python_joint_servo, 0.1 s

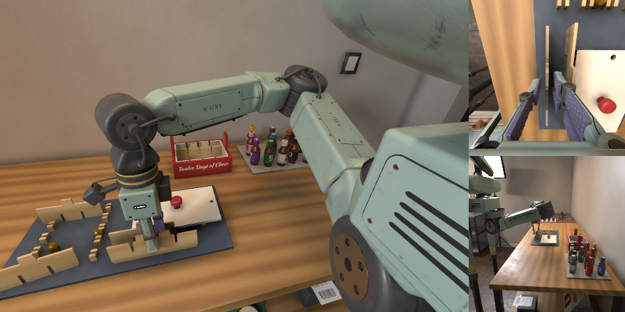R joints 14 107 -80 127 -70 88 23, 449 293 59, 0 0 -100, 100 1 0, 22. Torso joints 618. Base. Camera 131 222 418, 83 -24 -50, -26 -97 3
arm.servo_j([0.245, 1.866, -1.392, 2.217, -1.226, 1.531, 0.408])
arm.gripper.move(0.022)
torso.move(0.618)
base.move(0.000, 0.000, 0.000)

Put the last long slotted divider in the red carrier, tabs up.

arm.gripper.move(0.000)
